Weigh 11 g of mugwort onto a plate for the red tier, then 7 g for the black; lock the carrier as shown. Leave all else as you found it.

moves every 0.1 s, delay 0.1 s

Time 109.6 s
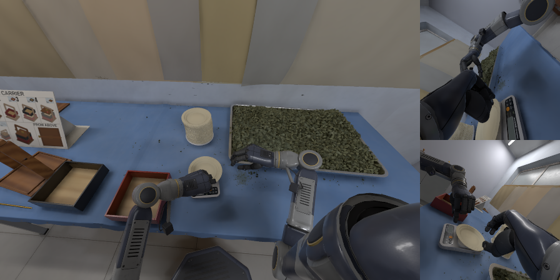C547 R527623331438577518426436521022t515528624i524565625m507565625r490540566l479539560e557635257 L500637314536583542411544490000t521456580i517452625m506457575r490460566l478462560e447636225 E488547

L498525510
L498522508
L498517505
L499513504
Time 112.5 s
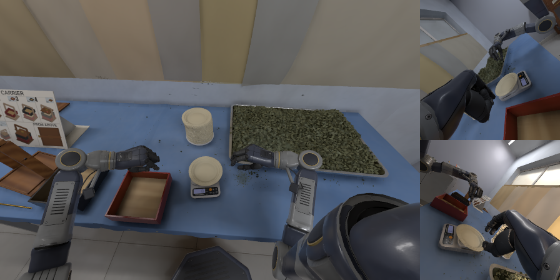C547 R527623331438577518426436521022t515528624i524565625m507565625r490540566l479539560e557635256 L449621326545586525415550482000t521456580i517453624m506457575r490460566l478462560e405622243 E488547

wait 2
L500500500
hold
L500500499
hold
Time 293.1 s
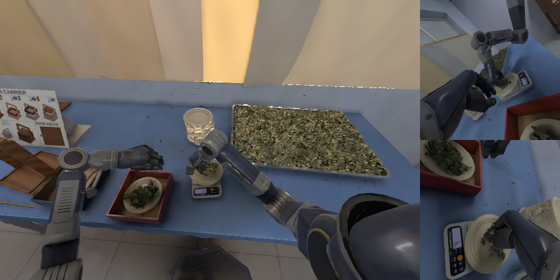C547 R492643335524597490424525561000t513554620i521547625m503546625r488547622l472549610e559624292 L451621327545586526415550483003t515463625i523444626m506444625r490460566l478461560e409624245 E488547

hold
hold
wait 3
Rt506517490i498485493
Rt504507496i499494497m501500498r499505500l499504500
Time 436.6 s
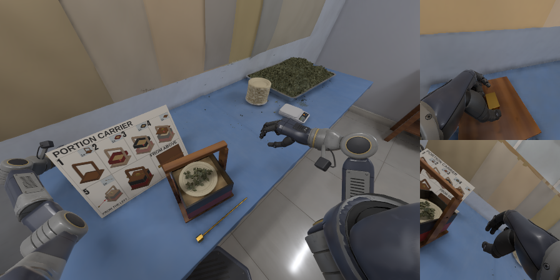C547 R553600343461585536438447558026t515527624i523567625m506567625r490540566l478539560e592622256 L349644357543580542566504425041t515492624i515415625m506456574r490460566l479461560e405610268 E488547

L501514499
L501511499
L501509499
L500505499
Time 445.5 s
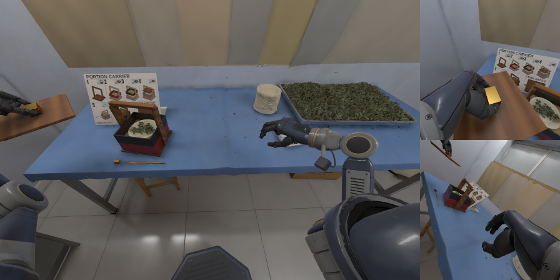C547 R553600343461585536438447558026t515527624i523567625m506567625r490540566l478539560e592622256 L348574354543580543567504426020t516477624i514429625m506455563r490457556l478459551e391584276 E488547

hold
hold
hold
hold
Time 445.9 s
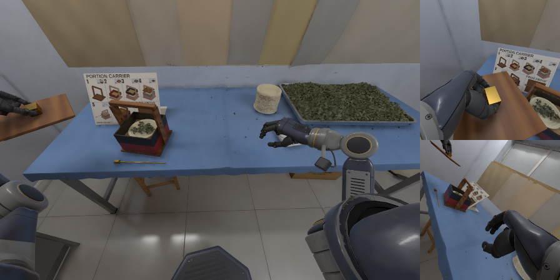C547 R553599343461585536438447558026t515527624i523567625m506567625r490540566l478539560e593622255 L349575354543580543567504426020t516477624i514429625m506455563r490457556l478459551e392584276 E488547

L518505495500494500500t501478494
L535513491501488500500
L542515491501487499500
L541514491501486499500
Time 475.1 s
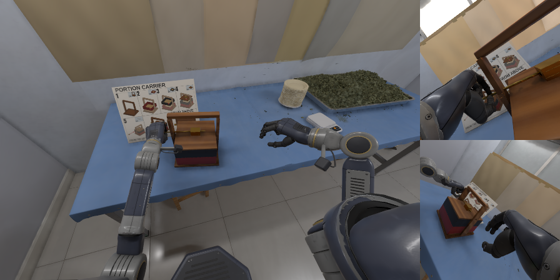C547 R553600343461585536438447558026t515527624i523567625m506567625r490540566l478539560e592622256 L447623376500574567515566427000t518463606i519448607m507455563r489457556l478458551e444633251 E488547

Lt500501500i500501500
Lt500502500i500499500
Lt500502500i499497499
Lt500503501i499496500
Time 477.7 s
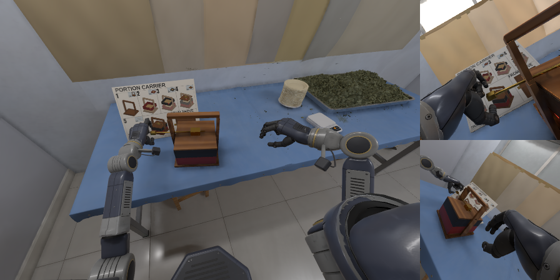C547 R553600343461585536438447558026t515527624i523567625m506567625r490540566l478539560e592622256 L431622375511572568513567427028t516483606i516423608m507457574r490460566l479461559e437633250 E488547

L486499496505514490500
L487498496505514490500
L487498496505514490500
L487498496505514490500
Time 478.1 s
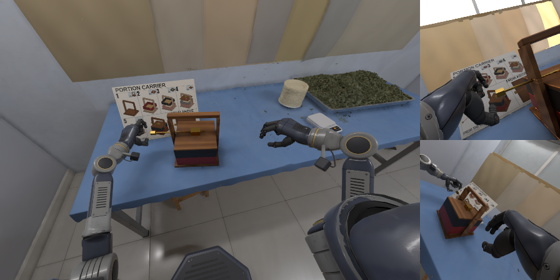C547 R553600343461585536438447558026t515527624i523567625m506567625r490540566l478539560e592622256 L426622374535564568508571430028t516483606i516423608m507457574r490460566l479461559e427631249 E488547

L487497497505514490500
L487497497505515490500
L487498497504515490500
L488498497504513490500
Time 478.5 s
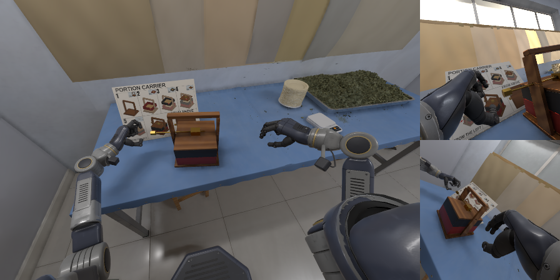C547 R553600343461585536438447558026t515527624i523567625m506567625r490540566l478539560e592622256 L421621372558552562504575434028t516483606i516423608m507457574r490460566l479461559e421627254 E488547

L492498498503508493500
hold
hold
hold
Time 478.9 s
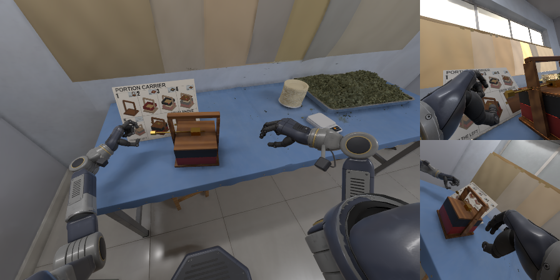C547 R553600343461585536438447558026t515527624i523567625m506567625r490540566l478539560e592622256 L419620372568545557503577436028t516483606i516423608m507457574r490460566l479461559e417623259 E488547

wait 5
Lt500501501i499499501
Lt501504507i498494509
Lt504513515i498483516
Lt500522515i500479514
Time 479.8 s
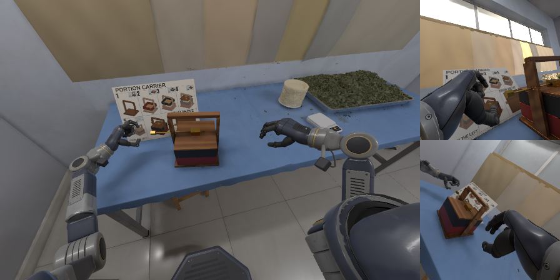C547 R553600343461585536438447558026t515527624i523567625m506567625r490540566l478539560e592622256 L419621372568545557503577436033t517486611i515419614m507457574r490460566l479461559e417624259 E488547

Lt496523509i501480506
Lt497516502
hold
Li500499500
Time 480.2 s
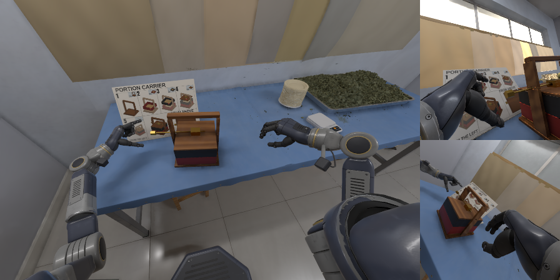C547 R553600343461585536438447558026t515527624i523567625m506567625r490540566l478539560e592622256 L419621372568545557503577436071t515512623i515395624m507457574r490460566l479461559e417624259 E488547

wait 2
L506499499t500493501i500507502
L511499499t500489501i500511501
L512500499t500486501i500512501
L510500499t500488500i500512500
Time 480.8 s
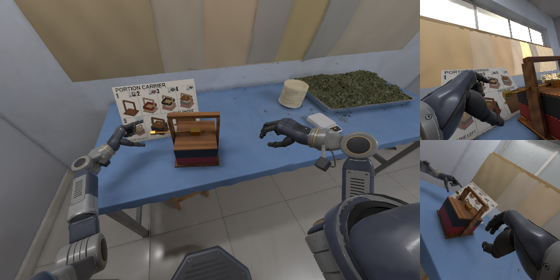C547 R553600343461585536438447558026t515527624i523567625m506567625r490540566l478539560e592622256 L422620372568545557503577436061t515505624i515402626m507457574r490460566l479461559e418624258 E488547

L506499499t500488500i500512500
L502499499t500487500i500512500
Lt500487500i500512500
Lt500489500i500511500
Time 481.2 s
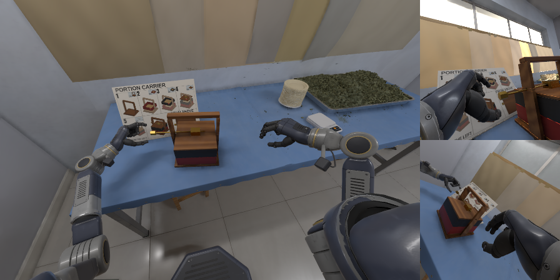C547 R553600343461585536438447558026t515527624i523567625m506567625r490540566l478539560e592622256 L424620372568545557503577436038t515490624i515417625m507457574r490460566l479461559e420625258 E488547

Lt500495499m500500499r500500499
Lt500501500i500503500m499500500r500499500
Lt500501500i500502500
L501499499t500489498i501513497m500500498r500500499l500500499
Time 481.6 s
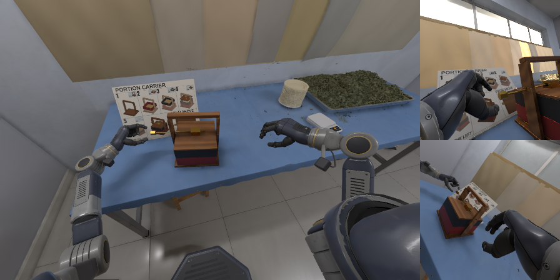C547 R553600343461585536438447558026t515527624i523567625m506567625r490540566l478539560e592622256 L424621372568545557503577436024t515481624i515427625m506457574r490460566l479461559e420625258 E488547

L505499499t500498500i500503500m500499500r500500501l500500501
L509500499t500499500i500497500l500500501
L511500500i499493501r500500501
L511499500m500500501
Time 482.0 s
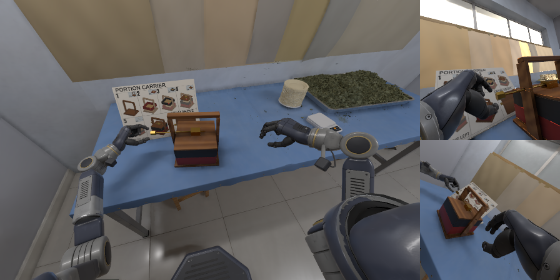C547 R553600343461585536438447558026t515527624i523567625m506567625r490540566l478539560e592622256 L427621372568545558503576436019t515478624i516430625m506456574r490460566l478461560e421626257 E488547

L511499499t500501500
L510499499
hold
hold
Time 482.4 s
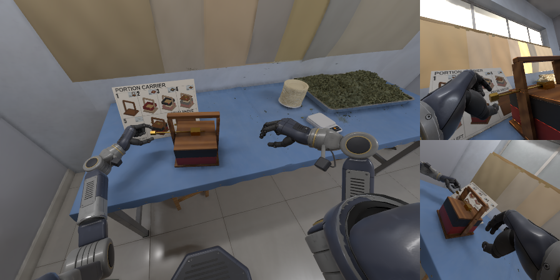C547 R553600343461585536438447558026t515527624i523567625m506567625r490540566l478539560e592622256 L431621372568545557503576436021t515479624i515428625m506456574r490460566l478461560e423627256 E488547

L500499499
hold
Lt500497500i500503500
Lt500496500i500504500
Lt500496500i500504500
Lt500497500i500504500
Lt500497500i500504500
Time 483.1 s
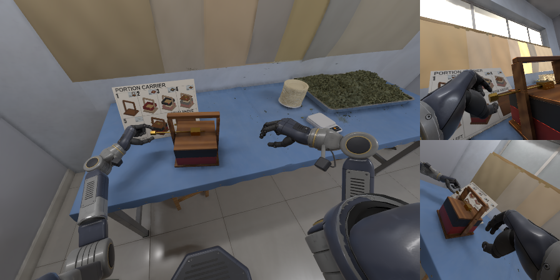C547 R553600343461585536438447558026t515527624i523567625m506567625r490540566l478539560e592622256 L432621372568545557503577436016t515475624i515431625m506456574r490460566l478461560e423627256 E488547

Lt500497500i500504500
Lt500497500i500504500
Lt500497500i500504500
Lt499497500i500504500
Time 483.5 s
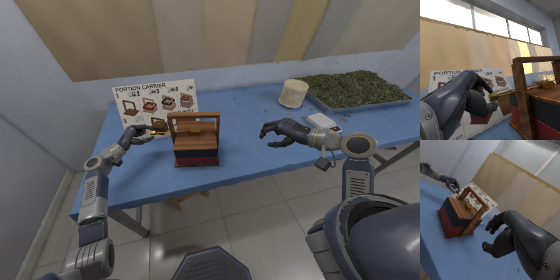C547 R553600343461585536438447558026t515527624i523567625m506567625r490540566l478539560e592622256 L432621372568545557503577436011t515472624i515436625m506456574r490460566l478461560e423627256 E488547

Lt499497500i500505500
Lt500497500i499500500
Lt500498500i500503499
Lt501494498i502508497m500500498r500500498l501500498
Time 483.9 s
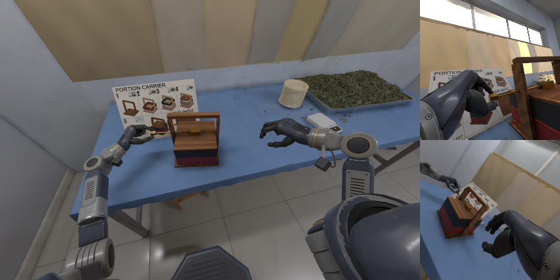C547 R553600343461585536438447558026t515527624i523567625m506567625r490540566l478539560e592622256 L431620372568545558503577436007t515470624i515438626m506456574r490460566l478461560e423627256 E488547

Lt501490497i502512496m500500497r500500497l501500497
Lm500500497r500500497
Lt501490497i501511497m500500497r500500497l501500497
Lm500500497r500500497
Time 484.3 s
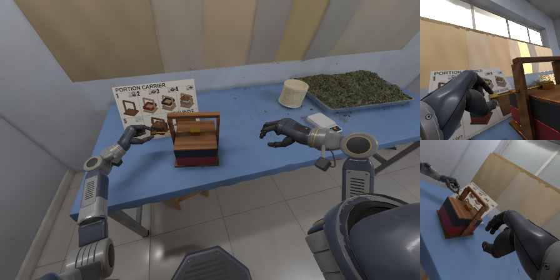C547 R553600343461585536438447558026t515527624i523567625m506567625r490540566l478539560e592622256 L432620372568545558503577436003t516467623i516441625m506456572r490460564l479461557e423627256 E488547

Lm500500497r500500497l500500498
Lt500493498m500500497r500500497l500500498
Lm500500497l500500498
Lm500500497r500499497l500499498
L501501500
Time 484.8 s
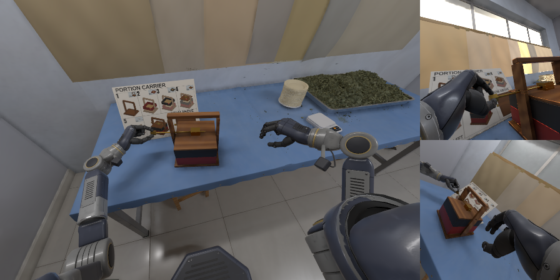C547 R553600343461585536438447558026t515527624i523567625m506567625r490540566l478539560e592622256 L431620372568545558503577436002t516466623i516441625m506456567r490460559l479461554e423627257 E488547

L504501500m500500497l500499498
L507501500
L510501500m500499498r500499499l500499499
L512501500
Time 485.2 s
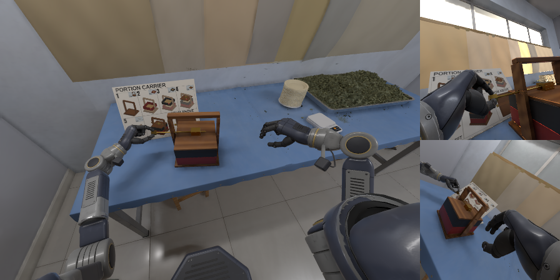C547 R553600343461585536438447558026t515527624i523567625m506567625r490540566l478539560e592622256 L433620373568545558504577436002t515466623i516442625m506456564r490459557l479459552e423627256 E488547

L513502500500501501500e500501498
L513502500m500500499r499499499
L512502500
L513502500
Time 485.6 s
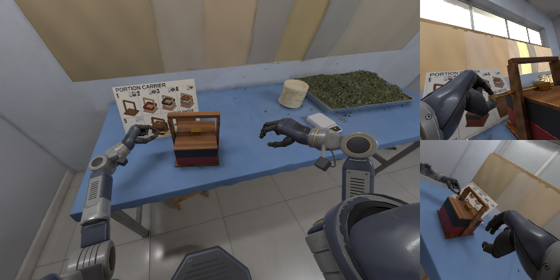C547 R553599343461585536438447558026t515527624i523567625m506567625r490540566l478539560e592622256 L437620373568545558503577436002t515466623i516442625m506455563r490458556l478459551e424628256 E488547

L513502500
L513502500
L513502500
L512502501
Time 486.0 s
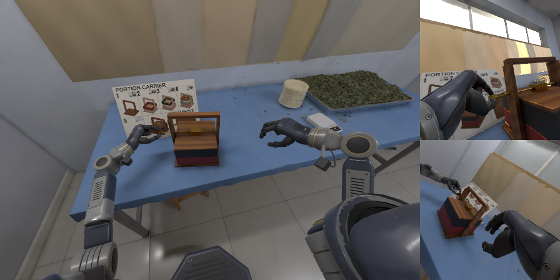C547 R553599343461585536438447558026t515527624i523567625m506567625r490540566l478539560e592622256 L441620373568545558503577436002t515466623i516442625m506455562r490458556l478459551e425628255 E488547

hold
L505503500
hold
hold
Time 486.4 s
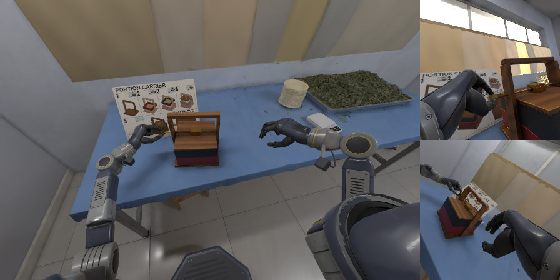C547 R553600343461585536438447558026t515527624i523567625m506567625r490540566l478539560e592622256 L443620373568545558503577436002t515466623i516442625m506455562r490458556l478459551e426629255 E488547

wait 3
L504501498
L504501497
L502501498
Lr500499499
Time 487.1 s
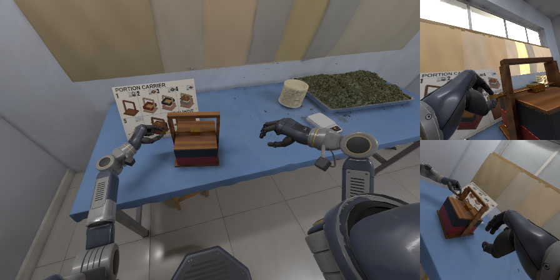C547 R553600343461585536438447558026t515527624i523567625m506567625r490540566l478539560e592622256 L443620372568545558503577436002t515465623i516442625m506455562r490458556l478459551e426629254 E488547

hold
hold
hold
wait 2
L501500498
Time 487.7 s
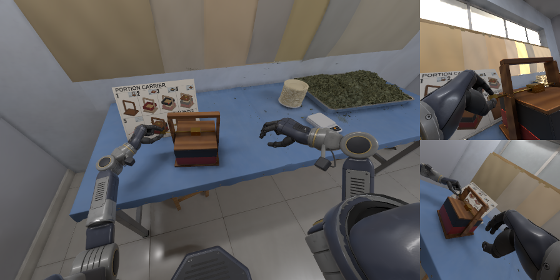C547 R553600343461585536438447558026t515527624i523567625m506567625r490540566l478539560e592622256 L443620372568545558503577436002t515465623i516442625m506455562r490457556l478459551e426629254 E488547

L501499497t501495499
L501499497t501493499i502510497
hold
Lt499499500i500504499m500500501r500500501
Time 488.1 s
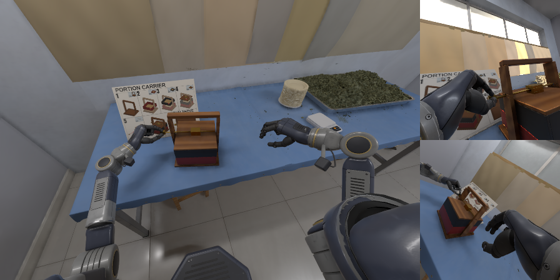C547 R553600343461585536438447558026t515527624i523567625m506567625r490540566l478539560e592622256 L443619372568545557503577436000t517461623i517445624m506455562r490457556l478459551e426629254 E488547

Lm500501502r500501502l501500501
Lm500501503r500501503l501501502
Lm500501503
hold
Lm500500502r500500501l500500501
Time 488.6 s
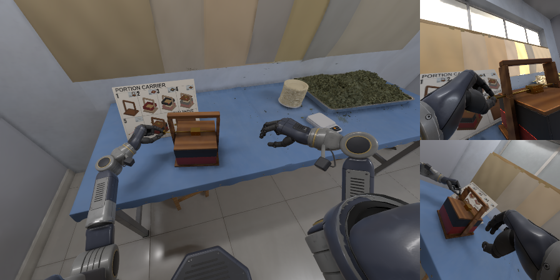C547 R553600343461585536438447558026t515527624i523567625m506567625r490540566l478539560e592622256 L443619372568545557503577436000t516461623i516445624m507456566r490458559l479460553e426629254 E488547

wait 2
Lt499502500i500501499m500500501r500500501
Lt499507501i499495500m500500502r500501503l501501502
Lt499512502i499488501m500500505r500502504l500501504
Lt499513502i499486502m500500505r500500503
Li499489501m500500505r500500502l500500503
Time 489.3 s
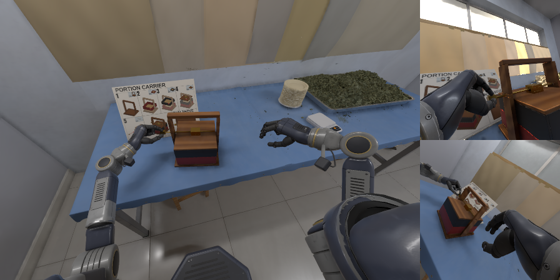C547 R553600343461585536438447558026t515527624i523567625m506567625r490540566l478539560e592622256 L443619372568546557502577436004t515467623i516440624m507456570r490459562l479460556e426629254 E488547

Li499495500m500500502r500500502
Li500499500m500500501r500500502
Lr500500502l500500501
hold
hold
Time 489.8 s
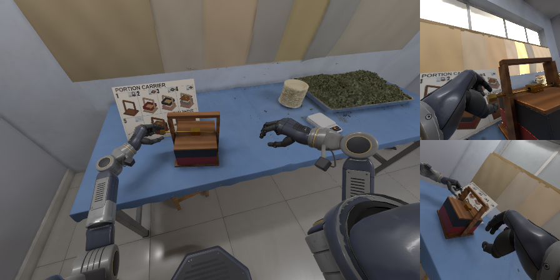C547 R553600343461585536438447558026t515527624i523567625m506567625r490540566l478539560e592622256 L443619372568546557503577436018t515476625i515430626m507456574r490459566l478461559e426629254 E488547

L499501501
L499503503
L500504504
L500503503
L499502501
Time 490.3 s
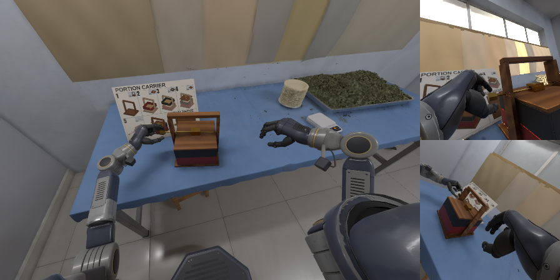C547 R553600343461585536438447558026t515527624i523567625m506567625r490540566l478539560e592622256 L443621373568546557502577436018t515476625i515430626m507456574r490459566l478461560e426629255 E488547

hold
L500499499
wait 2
L500498499t500494500i500506500
L500497499
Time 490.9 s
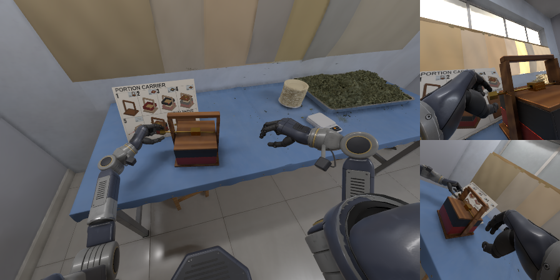C547 R553600343461585536438447558026t515527624i523567625m506567625r490540566l478539560e592622256 L443621374568546557502577436018t515476625i515430626m507456574r490459566l478461560e426628255 E488547

L499497498t500494500i500506500
L499497498t500495500i500506500
Lt500500499i500506500
Lt501495499i501504499
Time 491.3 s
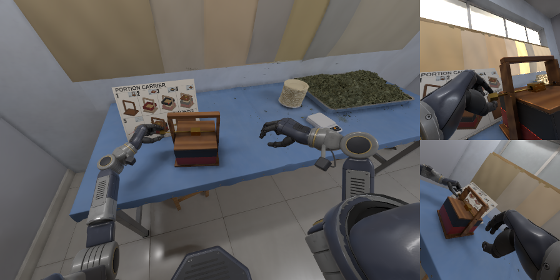C547 R553600343461585536438447558026t515527624i523567625m506567625r490540566l478539560e592622256 L443620373568546557503577436009t515471625i515436626m507456574r490459566l478461560e426628255 E488547

L500499499t501490497i501507497m500500498r500500498l501500498
Lt502485496i502510496m500500497r500500497
Lt501486496m500500497l501500497
Li501510497m500500497r500500497
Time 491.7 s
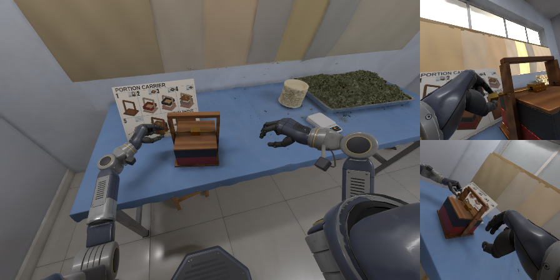C547 R553600343461585536438447558026t515527624i523567625m506567625r490540566l478539560e592622256 L443620373568546557503577436007t515470624i516439625m507456572r490459564l479461558e426628255 E488547

Lm500500497r500500497l501500498
Lm500500497r500500497l500500498
hold
Lm500500497r500500497l500500498
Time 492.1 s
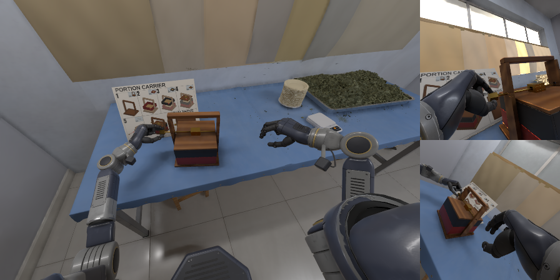C547 R553600343461585536438447558026t515527624i523567625m506567625r490540566l478539560e592622256 L443620373568546557503577436007t515469624i515439625m507456568r490460560l479460555e426628255 E488547

hold
L500501500m500500497r500499497l500499498
hold
L500500499m500500497l500499498
Lm500499498r499499499
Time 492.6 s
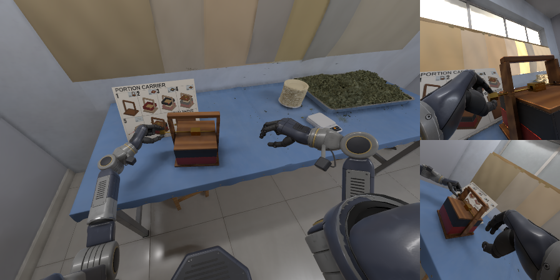C547 R553600343461585536438447558026t515527624i523567625m506567625r490540566l478539560e592622256 L443621374568546557503577436007t515469624i515439625m507456565r490459557l479460552e426628255 E488547

hold
hold
Lr500499499l500499500
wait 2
L499500500
L499501500
hold
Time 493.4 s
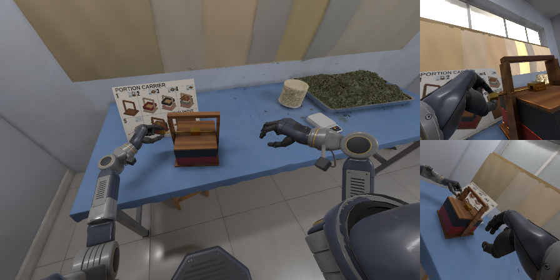C547 R553600343461585536438447558026t515527624i523567625m506567625r490540566l478539560e592622256 L443621374568546557503577436007t515469624i515439625m507455563r490457556l478458551e426628255 E488547

hold
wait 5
L502499499
L504499499
L505500499
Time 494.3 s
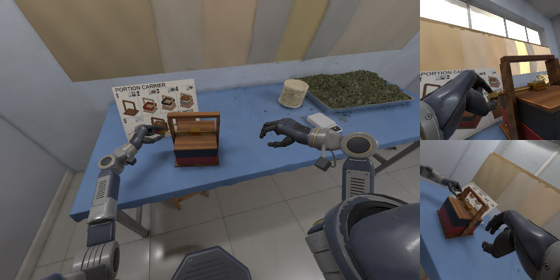C547 R553600343461585536438447558026t515527624i523567625m506567625r490540566l478539560e592622256 L443621374568546557503577436007t515469624i515439625m507455563r490457556l478458551e426628256 E488547

L504500499
L504499499
L504499499
L504500499
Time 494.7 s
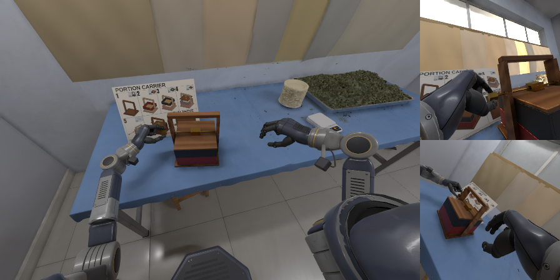C547 R553600343461585536438447558026t515527624i523567625m506567625r490540566l478539560e592622256 L445621374568546557503577436007t515469624i515439625m507455563r490457556l478458551e427629255 E488547

L504500499
hold
hold
hold
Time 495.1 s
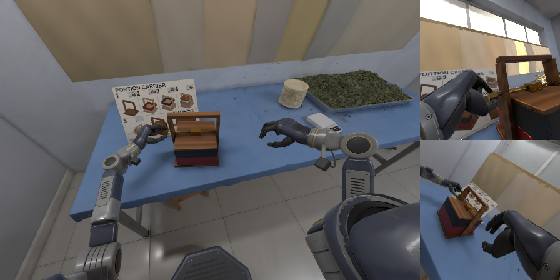C547 R553600343461585536438447558026t515527624i523567625m506567625r490540566l478539560e592622256 L447621374568546557503577436007t515469624i515438625m507455563r490457556l478458551e427629255 E488547

L503499499
L505499500t501489497i502511496
L506499500
L506499499
L505499499
